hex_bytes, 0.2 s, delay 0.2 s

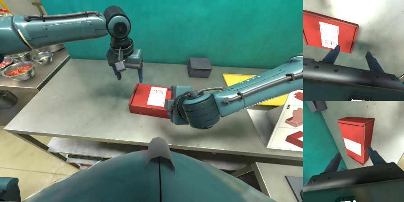R 73 357 305, -14 69 71, -2 71 -70, 80. L -86 324 403, 2 99 14, -98 0 18, 80. Base. Head 3 49. Camera 498, 0 76 65, 100 0 0

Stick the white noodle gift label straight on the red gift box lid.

done
